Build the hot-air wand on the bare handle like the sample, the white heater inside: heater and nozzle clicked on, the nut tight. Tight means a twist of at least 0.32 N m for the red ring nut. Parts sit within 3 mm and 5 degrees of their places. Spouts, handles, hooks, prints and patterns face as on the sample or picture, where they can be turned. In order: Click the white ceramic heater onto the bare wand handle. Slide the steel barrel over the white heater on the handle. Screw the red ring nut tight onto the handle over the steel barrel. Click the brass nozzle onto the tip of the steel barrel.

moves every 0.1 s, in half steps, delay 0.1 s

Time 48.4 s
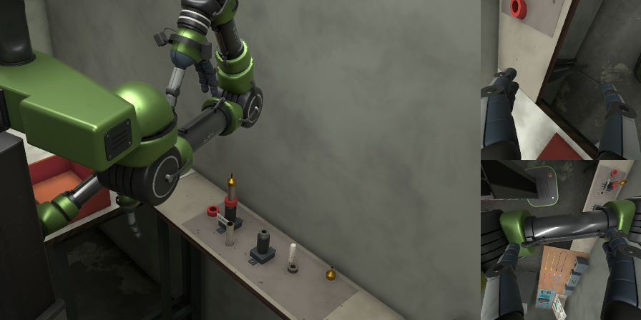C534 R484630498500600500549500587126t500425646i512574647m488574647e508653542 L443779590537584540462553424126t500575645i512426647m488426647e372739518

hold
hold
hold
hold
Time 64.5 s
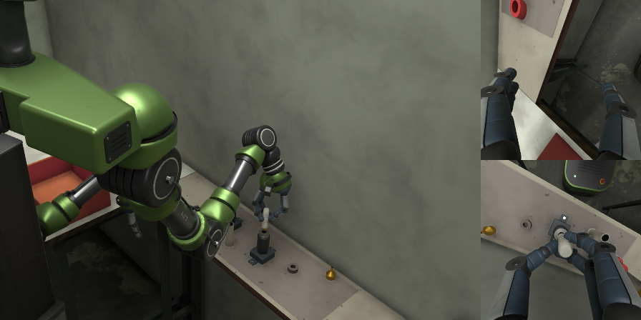C534 R534756563486598483405491528000t500490643i512513647m488496641e487724504 L443779591537584539462552424126t500575645i512426647m488426647e372739519

R498512499
R498510499
hold
hold
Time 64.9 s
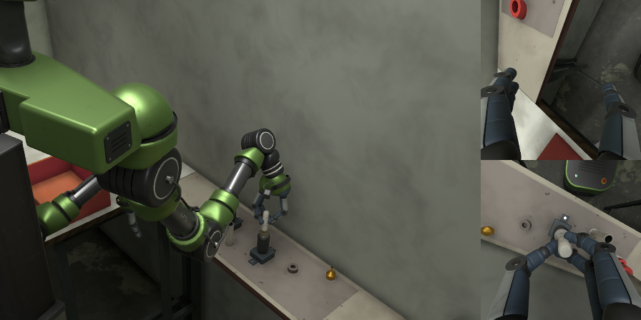C534 R534758563487598483404492528000t500490643i512513647m488496641e486725503 L443779591537584539462552424126t500575645i512426647m488426647e372739519

Rt500515494i500470483m500494497
Rt500518492i500468481m500491495
Rt500521490i500466479m500489493
hold
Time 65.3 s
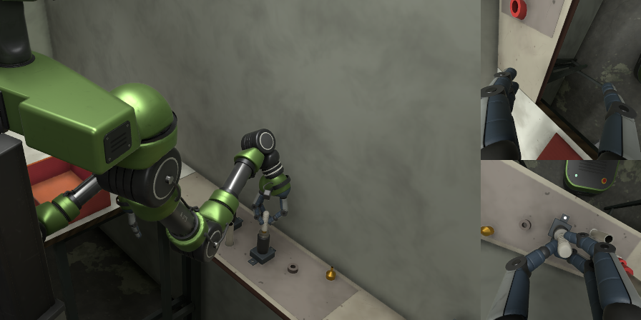C534 R534758563487598483404492528000t500489644i512513647m488495641e486725503 L443779591537584539462552424126t500575645i512426647m488426647e372739519

Rm500490494
R497502497
hold
R498504499
hold
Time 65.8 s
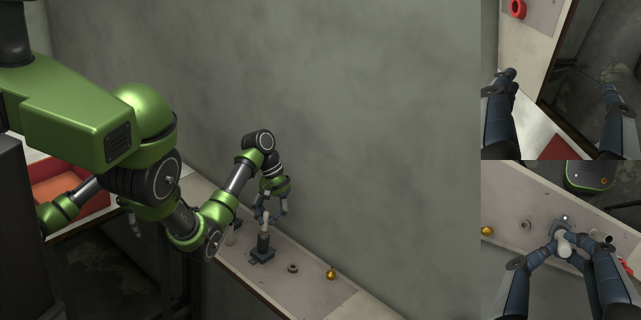C534 R534758563487598483404492528000t500489644i512513647m488495641e486725503 L443779591537584539462552424126t500575645i512426647m488426647e372739519

R500504497
hold
hold
R498500499500498500500t500511496i500482491m500495497
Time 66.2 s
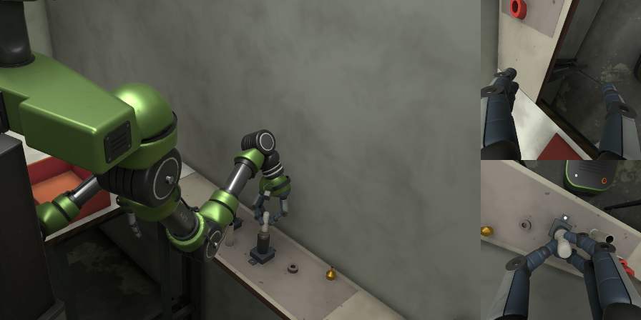C534 R534759563487598483404492528000t500489644i512513647m488495641e486725503 L443779591537584539462552424126t500575645i512426647m488426647e372739519

R498498499t500501500i500499500m500500501
Rt500499500i500501500m500502500
R498494499t500497500i500502500m500503500
R495482496504500498500t500496500i500502499m500504500
R492462493508498494500t500491501i500506499m500516503
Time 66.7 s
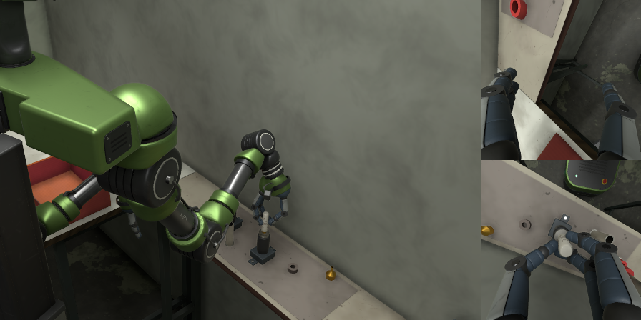C534 R534759563487598483404492528002t500488644i512516648m488496641e486725503 L443779591537584539462552424126t500575645i512426647m488426647e372739519

R482440484515496489500t500483501i500515498m500533504
R472424478517492486500t500482501i500517499m500533504
R475426481520490486500i500512500m500523503
R485434493517490486500i500505500
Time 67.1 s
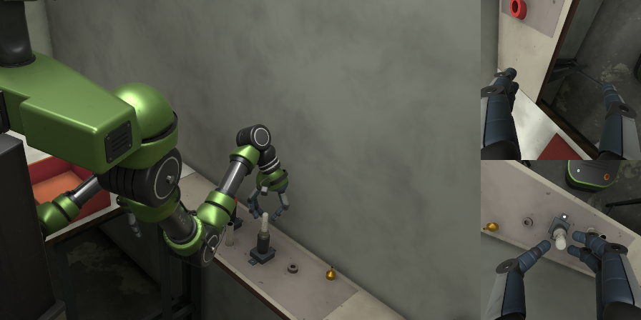C534 R532751562492599489403495525036t500472645i512528646m488522645e484727500 L443779591537584539462552424126t500575645i512426647m488426647e372739519

R499456504514494491500
R509476514509496492500
R512490513507498495500
R512496510
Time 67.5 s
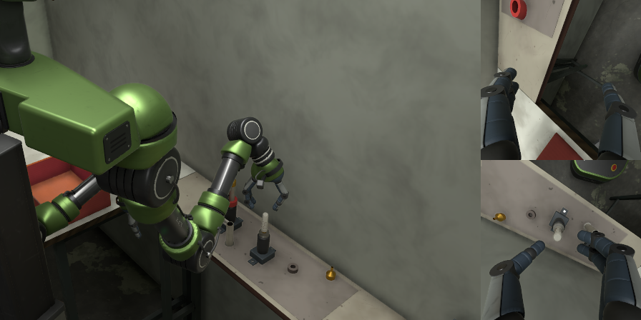C534 R531742562499600498402499521050t500466645i512533646m488533647e482728498 L443779591537584539462552424126t500575645i512426647m488426647e372739519

R506498505503498500500
R502498501
hold
hold
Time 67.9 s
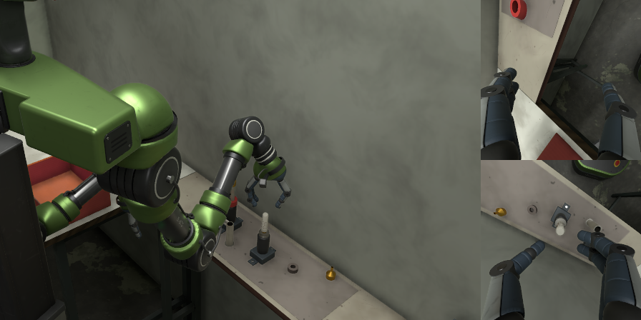C534 R533742563500600500402500520050t500466645i512533646m488533647e483728499 L443779591537584539462552424126t500575645i512426647m488426647e372739519

hold
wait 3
R497510495t500505500i500495500m500495500
R497524492
R497544492m500495500
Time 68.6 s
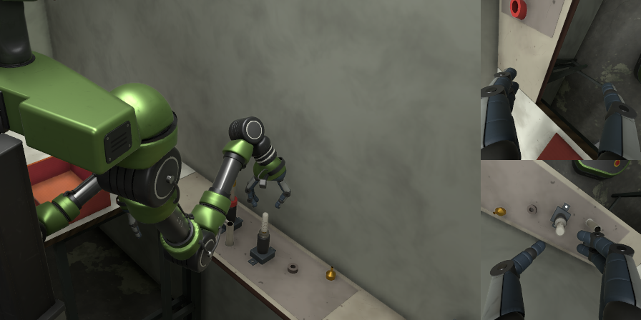C534 R533743563500600500402500519046t500468645i512531646m488531647e483728499 L443779591537584539462552424126t500575645i512426647m488426647e372739519

R498558493t500505500i500495500m500495500
R498564496t500505500i500495500m500495500
R498560499i500495500m500495500
R498548499t500504500i500495500m500495500
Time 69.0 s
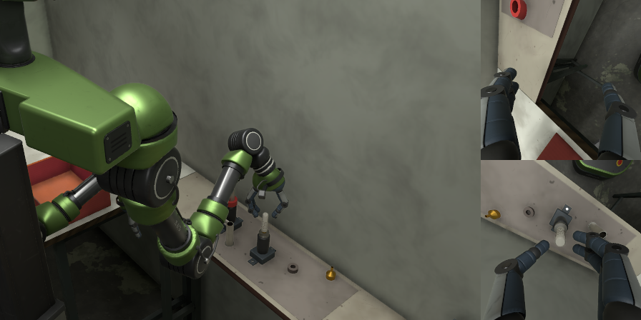C534 R533752562500600500402500519034t500474645i512526646m488525647e481730495 L443779591537584539462552424126t500575645i512426647m488426647e372739519

R498534499t500504500i500495500m500495500
R498520499t500504500i500495500m500495500
Rt500504500i500495500m500495500
Rt500504500i500495500m500495500
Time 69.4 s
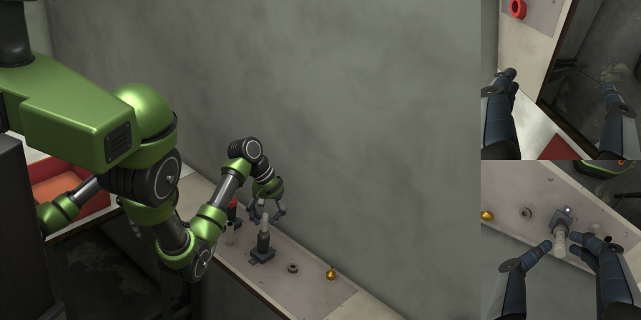C534 R533758562500600500402500519024t500479645i512520646m488519647e480731493 L443779591537584539462552424126t500575645i512426647m488426647e372739519

Rt500504500i500495500m500495500
Rt500504500i500495500m500495500
Rt500504500i500495500m500495500
Rt500504500i500495500m500495500
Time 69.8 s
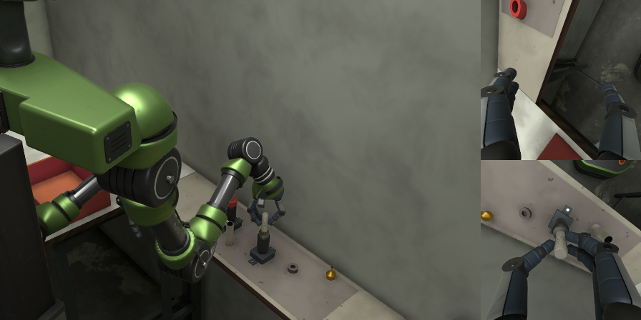C534 R533758562500600500402500519014t500483645i512515646m488514647e480731493 L443779591537584539462552424126t500575645i512426647m488426647e372739519

Rt500499500i500495500m500495500
Rt500499500i500500499m500495500
Rm500495500
Rt500505498i500496498m500497498
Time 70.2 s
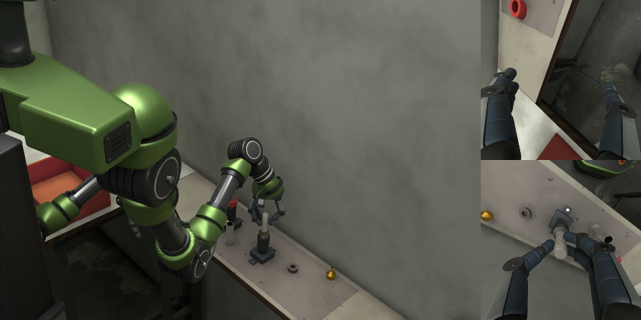C534 R533758562500600500402500519011t500483646i512513647m488508647e480731493 L443779591537584539462552424126t500575645i512426647m488426647e372739519

Rt500514494i500488496m500492495
Rt500521490i500482493m500486492
Rt500521490i500481492m500486493
Ri500480491m500489495
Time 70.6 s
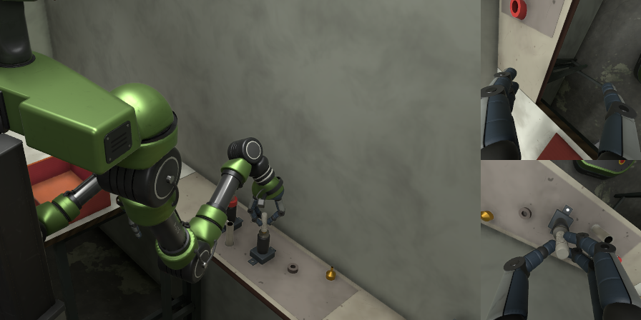C534 R533758562499600500402500519003t500487644i512513646m488502643e480731493 L443779591537584539462552424126t500575645i512426647m488426647e372739519

Ri500478490m500496499
Ri500477489m500500501
hold
hold
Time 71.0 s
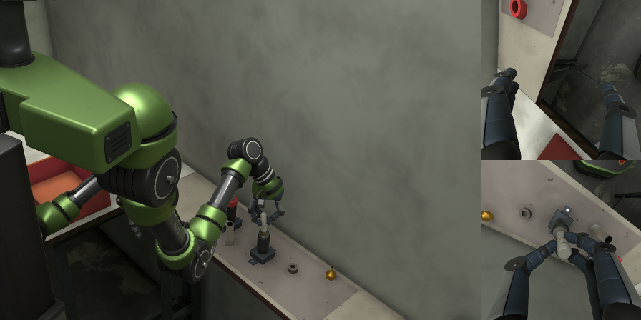C534 R533758562499600500402500519000t500488644i512513647m488498642e480731493 L443779591537584539462552424126t500575645i512426647m488426647e372739519

R501496498
hold
Ri500476488
R498496499
hold
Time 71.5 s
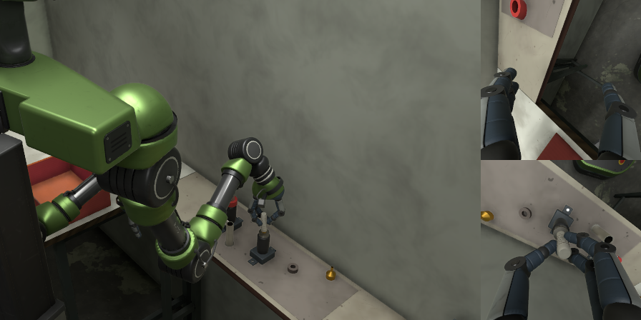C534 R533758562499600500402499519000t500488644i512513647m488498643e480731493 L443779591537584539462552424126t500575645i512426647m488426647e372739519

Ri500475488m500501501
hold
hold
hold
hold
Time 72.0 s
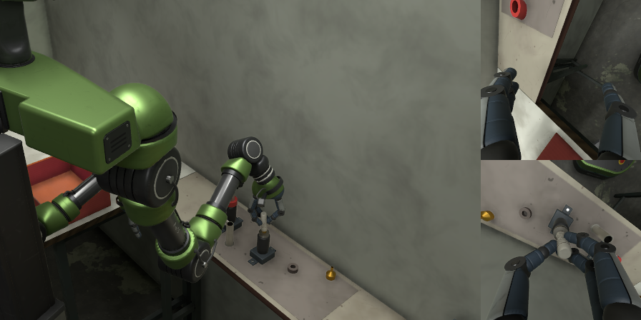C534 R533758562500600500402500519000t500488644i512513647m488499643e480731493 L443779591537584539462552424126t500575645i512426647m488426647e372739519

hold
Ri500474487m500502502
R500502497
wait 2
Rt500520489i500472484m500500501
Rt500523487i500469482m500498499
Rt500525485i500467481m500496498
hold
